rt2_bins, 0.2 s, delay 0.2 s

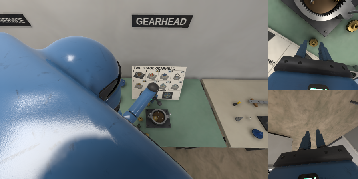R 332 -655 92, 18 -31 -93, 98 16 14, 22. L 411 288 49, 0 0 -100, -98 19 0, 41. Base. Head 52 57. Camera 73 55 852, 34 43 -84, 79 -61 0

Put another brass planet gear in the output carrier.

0 128 128 128 128 128 128 195 128 128 121 128 128 130 182 128 128 128 128 128
